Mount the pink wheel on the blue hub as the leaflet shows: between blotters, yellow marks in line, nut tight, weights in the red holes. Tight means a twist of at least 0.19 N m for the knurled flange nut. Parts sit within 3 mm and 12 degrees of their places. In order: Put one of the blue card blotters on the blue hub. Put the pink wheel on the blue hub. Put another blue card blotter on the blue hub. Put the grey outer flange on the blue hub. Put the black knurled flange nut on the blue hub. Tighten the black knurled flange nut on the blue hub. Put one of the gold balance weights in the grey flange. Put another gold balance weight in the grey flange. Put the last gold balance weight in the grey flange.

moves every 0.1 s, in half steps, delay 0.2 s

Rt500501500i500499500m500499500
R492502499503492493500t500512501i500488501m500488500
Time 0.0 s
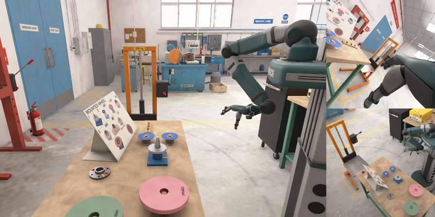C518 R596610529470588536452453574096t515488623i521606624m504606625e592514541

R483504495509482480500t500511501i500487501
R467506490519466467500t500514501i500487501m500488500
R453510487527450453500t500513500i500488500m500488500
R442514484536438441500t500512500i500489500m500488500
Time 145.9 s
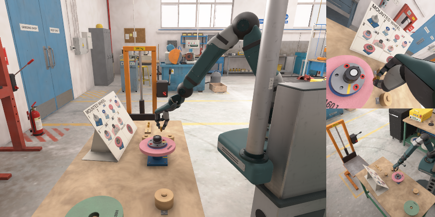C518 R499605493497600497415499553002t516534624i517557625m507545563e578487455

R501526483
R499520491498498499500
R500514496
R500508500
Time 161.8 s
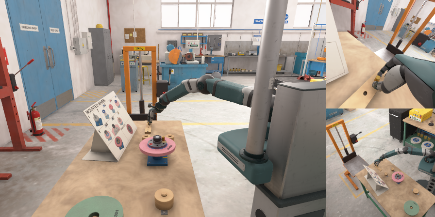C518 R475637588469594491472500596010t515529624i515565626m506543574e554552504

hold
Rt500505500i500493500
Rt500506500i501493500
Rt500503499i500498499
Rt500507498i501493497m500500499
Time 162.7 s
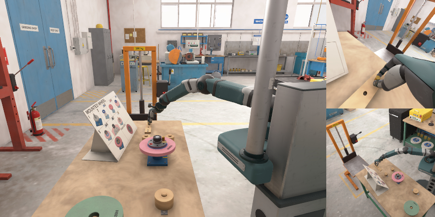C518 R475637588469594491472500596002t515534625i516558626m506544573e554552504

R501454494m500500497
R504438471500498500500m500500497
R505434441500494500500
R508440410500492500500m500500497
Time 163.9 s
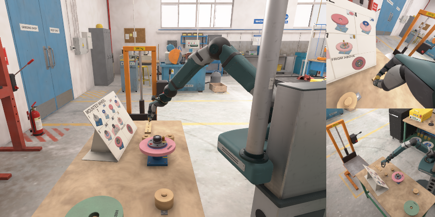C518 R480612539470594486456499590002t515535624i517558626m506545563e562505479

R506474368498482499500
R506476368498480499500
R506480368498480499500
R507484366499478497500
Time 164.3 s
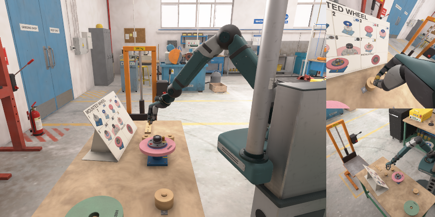C518 R482606513472594483445499584002t515535624i517558626m506545563e567495466

R508488369499476497500
R507494375498478499500
R505502387498480499500
R501516416498484499500
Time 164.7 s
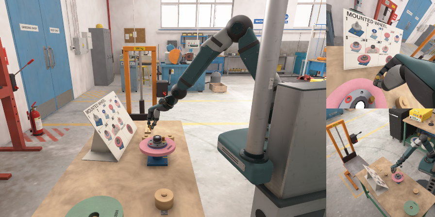C518 R485604490475595479434499575002t515535624i517558626m506545563e571490458

R499530445498490499500
R498532473
R498524488500498500500
R498514495
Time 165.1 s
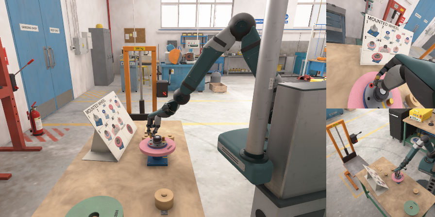C518 R486608476477594476428500569002t515535624i517558626m506545563e572489452

R500510496t504516495
R499508497
hold
R500502500
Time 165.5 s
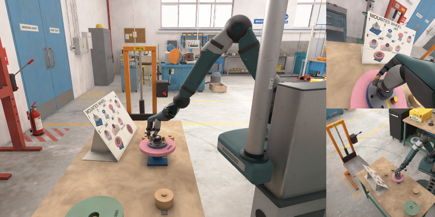C518 R485611475477594476427500568002t516535625i517558626m506545563e569490453

R500500500500500500500
hold
hold
R501506503
R503512503
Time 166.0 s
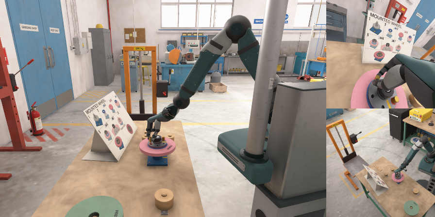C518 R485611475477594476427500568002t516535625i517558626m506545563e568491453

R501514503
R502512501
R500508500
hold
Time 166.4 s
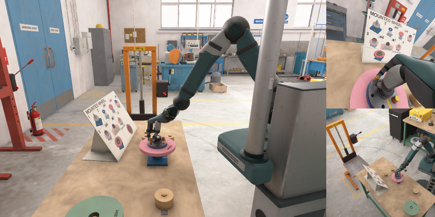C518 R486614475478594476427500568002t516535625i517558626m506545563e566492454

hold
hold
R502502501t501508497i501492497
R500506500t499500500i500499500
Rt500498500i500502500
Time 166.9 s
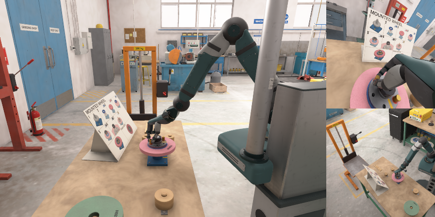C518 R486614475477594476427500568002t516534625i517558626m506545563e566492454

Rt500496500i499504500
R502496501t500494499i499507499m500500502
R502490501m500497504
R502472501t499498500i499503500m500499507
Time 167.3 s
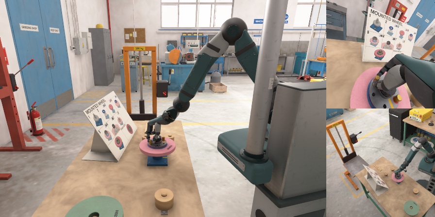C518 R485615475477594476427500568007t516531625i516561626m506545563e565492454

R504454506501500498500m500500504
R515446526506498496500m500500503
R526448552515494491500t500501500m500500502
R538452575519490486500m500500502
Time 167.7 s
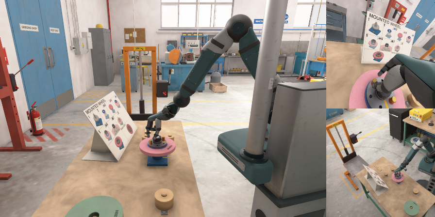C518 R486608476478595477427500568012t515528624i515566626m506543569e570490453

R545456589522488483500m500500502
R548458592520488483500m500500502
R546462587519490482500m500500502
R539468573515490485500m500500502
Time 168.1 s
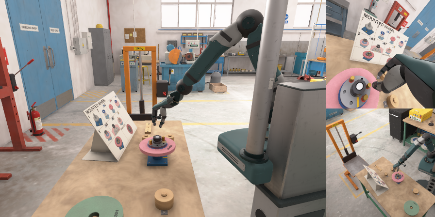C518 R494599492488599489422498563011t515528624i515565626m506543571e579486453

R531476559512492488500m500500502
R522484540508496492500m500501502
R513492525504498495500
hold
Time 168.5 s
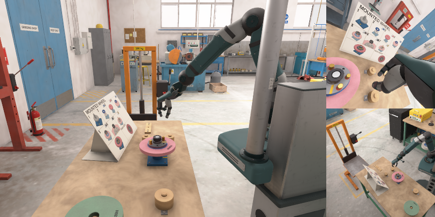C518 R502593506499600499418500558011t515529624i515565626m507543573e585484455

hold
hold
hold
hold
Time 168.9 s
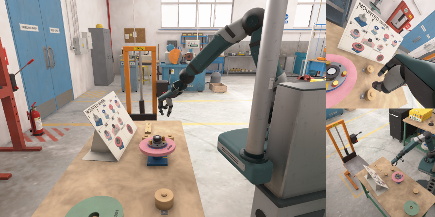C518 R503592507500600500418500557011t515529624i515565626m507544574e585484455

hold
hold
hold
hold
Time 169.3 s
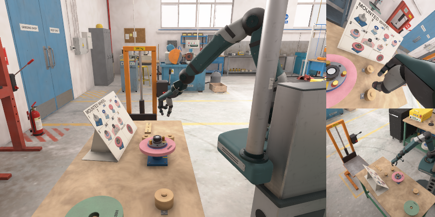C518 R503592508500600500418500557011t515529624i515565626m507544574e585484455

hold
hold
hold
hold
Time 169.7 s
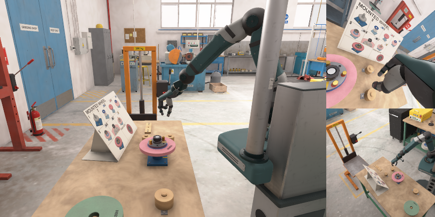C518 R503592508500600500418500557011t515529624i515565626m507544574e585484455

done
